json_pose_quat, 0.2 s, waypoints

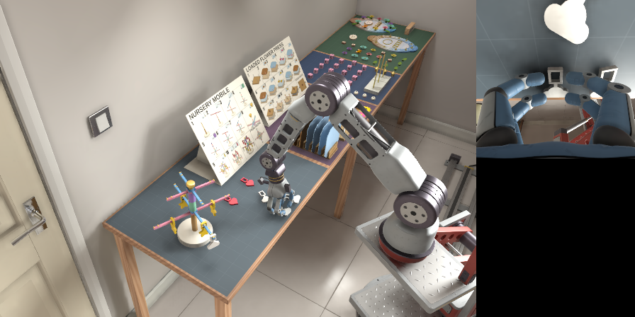R 474 -412 786, -12 21 -97, -87 -50 0, 29, tips 18 -22 131, 18 22 131, -18 22 130, -18 -22 131. Base. Camera 1164 559 2047, -34 -68 -64, -89 45 0
{"arm": {"position": [0.474, -0.412, 0.786], "rotation": [0.060, -0.858, 0.499, 0.106], "gripper": 0.029, "thumb": [0.018, -0.022, 0.131], "index": [0.018, 0.022, 0.131], "middle": [-0.018, 0.022, 0.130], "ring": [-0.018, -0.022, 0.131]}, "base": [0.000, 0.000, 0.000]}

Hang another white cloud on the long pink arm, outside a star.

{"arm": {"gripper": 0.027, "thumb": [0.018, -0.020, 0.131], "index": [0.018, 0.020, 0.131], "middle": [-0.018, 0.021, 0.130], "ring": [-0.018, -0.021, 0.131]}}
